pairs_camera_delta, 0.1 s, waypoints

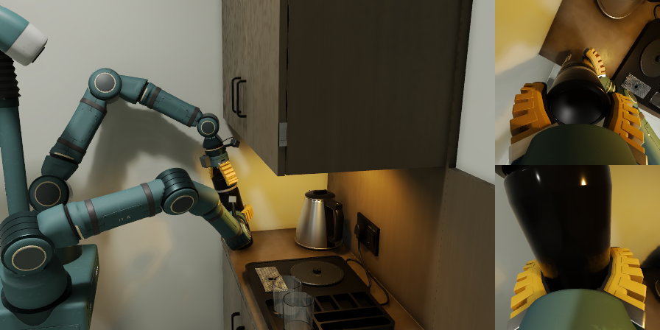R -47 163 1779, -7 -27 96, 96 -26 0, 73. L -77 54 1735, 25 93 28, 52 12 -85, 75. Camera 733, 0 -97 -25

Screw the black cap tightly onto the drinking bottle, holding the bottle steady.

R: position x=+0 y=-1 z=+1 rotation rx=-0.2 ry=+0.1 rz=+0.6 grip=-10 | L: position x=+0 y=-1 z=-1 rotation rx=-0.1 ry=+0.1 rz=-0.1 grip=+6
